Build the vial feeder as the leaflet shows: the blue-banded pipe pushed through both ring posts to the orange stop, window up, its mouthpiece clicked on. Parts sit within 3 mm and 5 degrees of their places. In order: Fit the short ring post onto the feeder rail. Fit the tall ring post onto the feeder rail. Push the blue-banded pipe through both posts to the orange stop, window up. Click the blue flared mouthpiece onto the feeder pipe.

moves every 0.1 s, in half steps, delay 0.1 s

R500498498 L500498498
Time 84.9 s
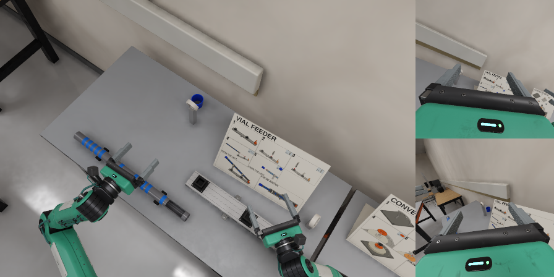C565 R550767322469507595595505531110e619838262 L453754357560507580578473444110e366825315

R504502501498502500500
R511508506496504497493
R523520511493510495500
R534532515489516492492 L501498496
R544542516485522490500
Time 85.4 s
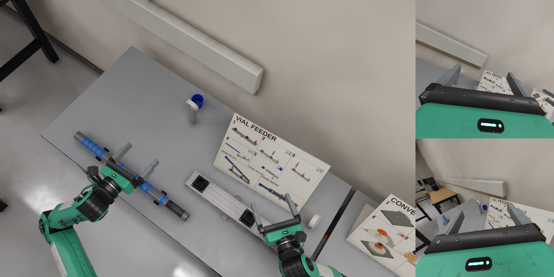C565 R554770325475513596597503525095e620838261 L453754357560507580578473444110e366825315

R550550515482526487493
R551554509477528489500
R550554501477528491493
R547554495477528491500
R546554490475528490492e516482486
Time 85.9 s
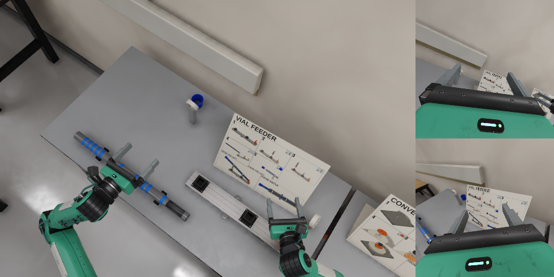C565 R567785327501532595600496501081e625836255 L453754357560507580578473444110e366825315

R546554490475528492500e528464476
R546554490477528495493e537450465
R548554493476528497500e533448468
R549554495474528498493e526452475
R549554497474528500500e521452479
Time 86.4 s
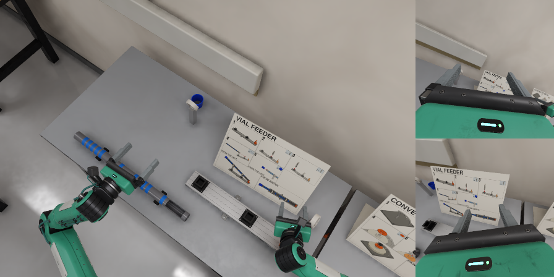C565 R580801326527552581596488476059e633826248 L453754357560507580578473444110e366825315

R549552499474528500497e518458484
R549552499476528501500e514462488
R547552499475528503500e511466491
R545552496475528505500e507468497
R543552498475526507500e504470499
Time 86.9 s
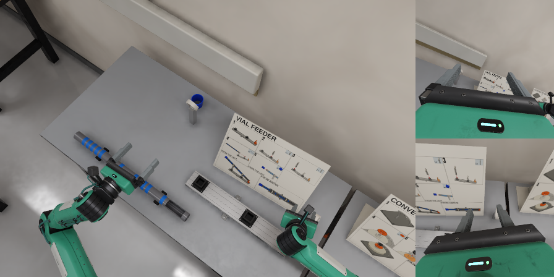C565 R594816326544570556587481455056e637814243 L453754357560507580578473444110e366825315

R545552498477528507500e504472499
R545552496477528509500e504472499
R541546496479524509500e502476500
R533538497483522508500e499484504
R525530497487518506500e499484506
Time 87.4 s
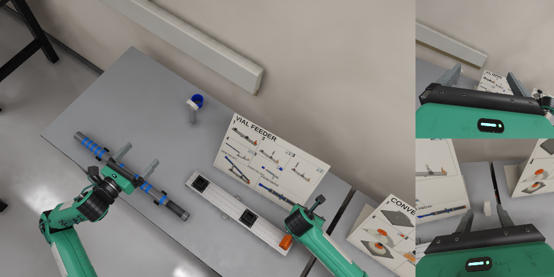C565 R606830325549583528575476439056e638806242 L453754357560507580578473444110e366825315

R516520498491512505500e497488508
R508508499e500494502
hold
R499500496500500500500
hold
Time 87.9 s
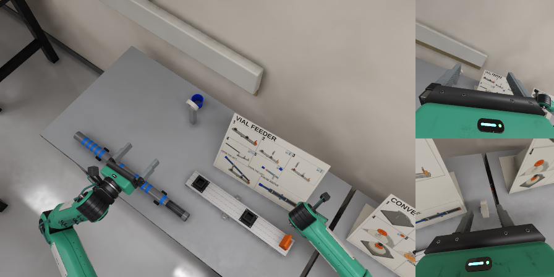C565 R609835325548585519571474435056e638803242 L453754357560507580578473444110e366825315

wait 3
R500496498
hold
R498496498
hold
hold
R500500498
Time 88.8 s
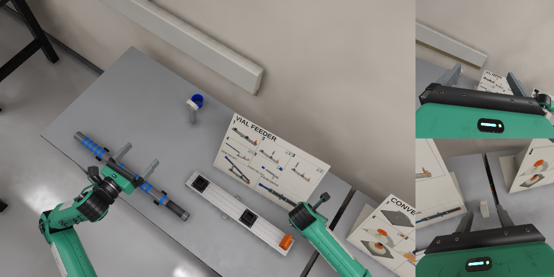C565 R609834325548585519571474435056e638803242 L453754357560507580578473444110e366825315

R502510498
R506522499
R512542500
R518558503498498500493
R522558505
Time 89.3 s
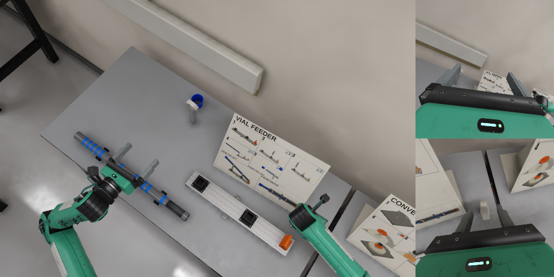C565 R611842325548585519571474435056e639805241 L453754357560507580578473444110e366825315

R522554505500498500489
R520544505
R517534506502500500497
R513524506
R508514503
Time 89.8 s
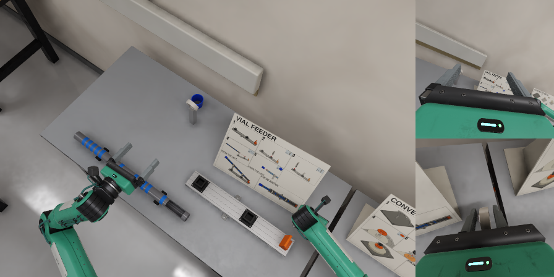C565 R616855327548586519572474436038e639810238 L453754357560507580578473444110e366825315

hold
hold
R500498498500500500462
R500498498
hold
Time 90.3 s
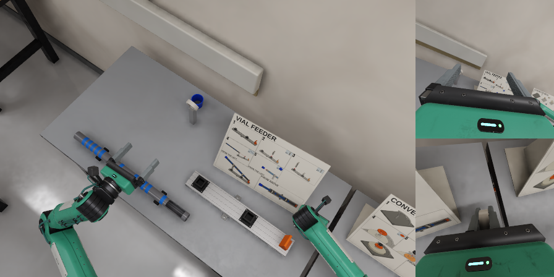C565 R617856328548586519572474436018e639810238 L453754357560507580578473444110e366825315

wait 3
R498490498
R498480498
R494470499500494500500
R490466499500488500500
R482468499500478500500
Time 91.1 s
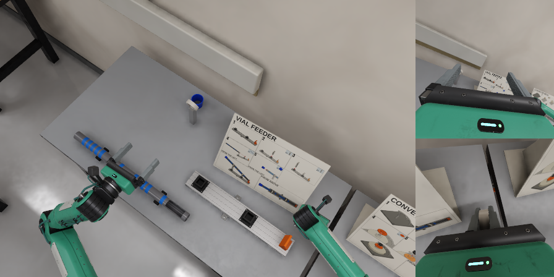C565 R617853328548586520573474437018e640809238 L453754357560507580578473444110e366825315

R473474502500468500500
R467482503500462500500
R463490503500456500500
R463492503500454500500
R462492501502454500500e504490482
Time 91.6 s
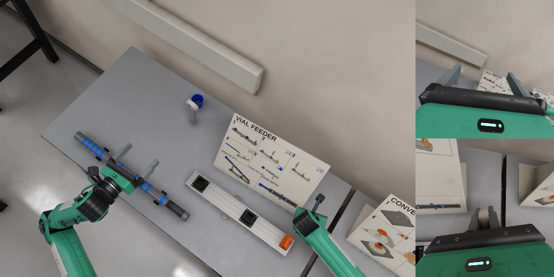C565 R609847329539586533589474463018e641808234 L453754357560507580578473444110e366825315

R462492501502454502500
R462490501500454502500
R460492500500454500500
R462492501500456500500
R462492501500456500500
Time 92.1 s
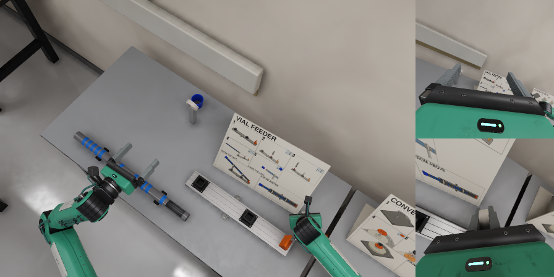C565 R599846330521586547597474504018e642806229 L453754357560507580578473444110e366825315

R460492498500454500500
R460492498500454500500
R462490499500454500500
R462490499500454500500
R460492496500456500500
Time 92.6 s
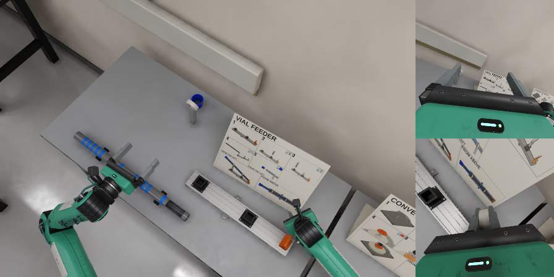C565 R588844330499586552585474545018e643806227 L453754357560507580578473444110e366825315

R460492496500456502500e499496506
R460492496500454502500e499494510
R460492494500454500500
R460492494500454500500
R460490494500454500500
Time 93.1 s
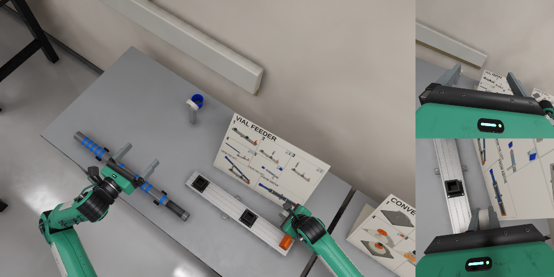C565 R578842330477586546559475577018e642805228 L453754357560507580578473444110e366825315

R463492493500454500500
R463492493500454500500
R463492493500454500500
R462492495500456500500
R463492493500456500500
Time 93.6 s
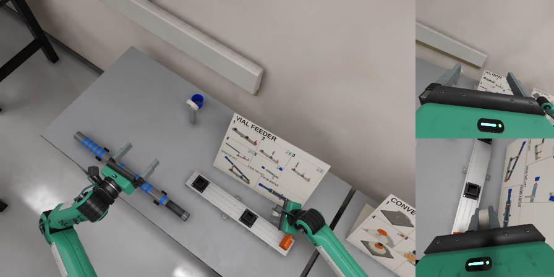C565 R567841329459585532520475595018e641807235 L453754357560507580578473444110e366825315

R465492493502454500500
R465492491502454500500e484500542
R465490491500454500500
R465490493500456498500
R465492493500456498500
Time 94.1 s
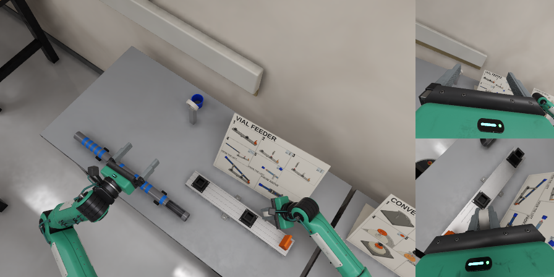C565 R557839327449585512478474594018e637808245 L453754357560507580578473444110e366825315

R467492491500454500500
R469492492500454500500
R469492492500456500500
R469494492500458500500
R473498492500460500500
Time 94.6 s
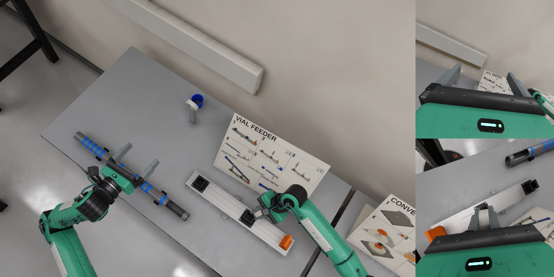C565 R548837326449585489441474576018e630809259 L453754357559507580578473444110e366825315

R478504495500468498500
R484508496500478500500
R491510495500488500500
R499510496e497498504
R500504498502498500500
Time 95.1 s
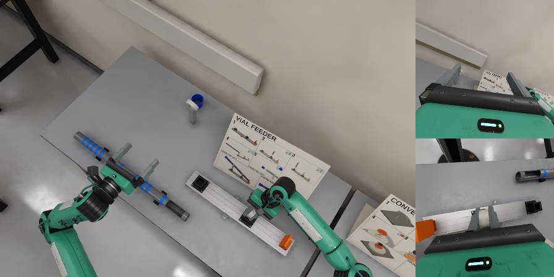C565 R543839325453585476423474558018e625811267 L453754357560507580578473444110e366825315

hold
hold
R500498498
R500500498
R500504498498500498500
R498508498
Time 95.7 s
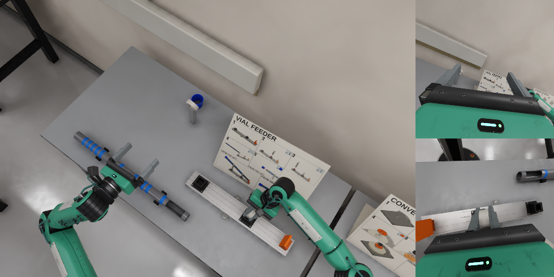C565 R543840325453585476422474557018e625810266 L453754357560507580578473444110e366824315

R498508498
R500508498
R500508498
R500510498
R500510498
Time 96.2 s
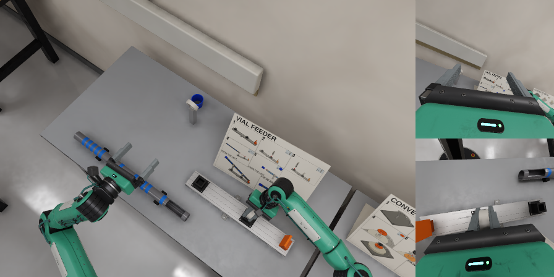C565 R543843325454585475422475558018e625811267 L453754357560507580578473444110e366824315

R500510498
R500510498
R500508498
R500508498
R500508498
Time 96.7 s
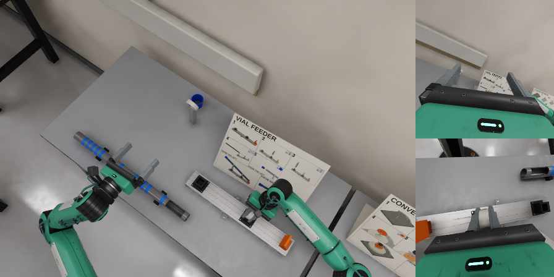C565 R543846325454585475422475558018e625813266 L453754357560507580578473444110e366825315

R500508498
R500510498
R500510498
R500508498
R500508500
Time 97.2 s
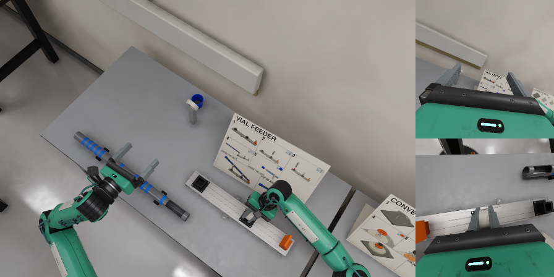C565 R543849325454585475422475557018e625814266 L453754357560507580578473444110e366825315

R500512500
R500498498
hold
hold
hold
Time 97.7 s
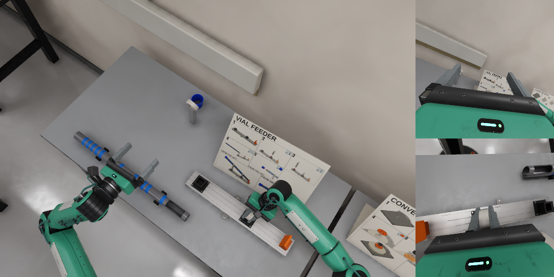C565 R543849325454585475422475558018e625814266 L453754358560507580578473444110e366825315

hold
hold
R500500500500500500538
hold
hold
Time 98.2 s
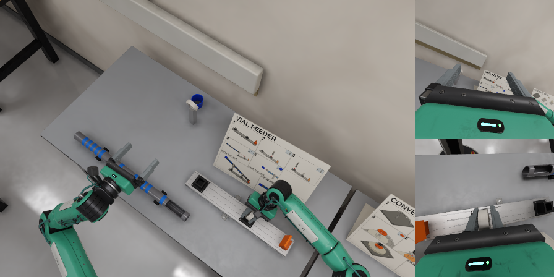C565 R543850325454585475422475558037e625814266 L453754357560507580578473444110e366825315

hold
hold
hold
R502492498
R506484501
R512474504
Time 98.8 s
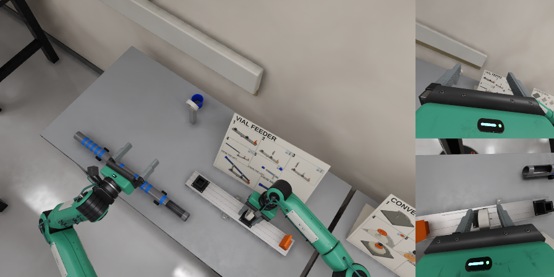C565 R543849325454585475422475558056e625814266 L453754357560507580578473444110e366825315

R515466506
R519454509
R523444509
R525438510
R523434509
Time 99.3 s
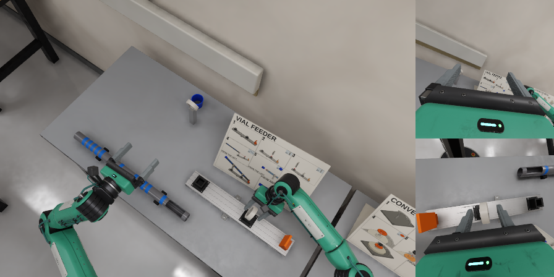C565 R548837328454585475422475558056e625810267 L453754357560507580578473444110e366824315

R523428511
R521426511e494460511
R517432508e495462509
R516444504e492474511
R510460501
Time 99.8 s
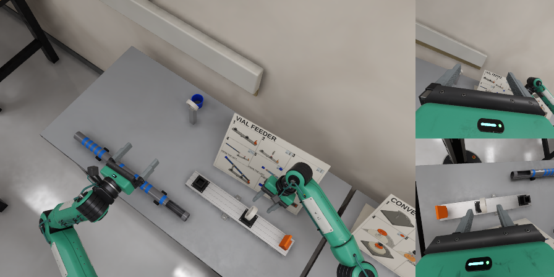C565 R554819331454585475422475558056e625800268 L453754357560507580578473444110e366825315

R506476501
R504488501
hold
hold
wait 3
B503504499
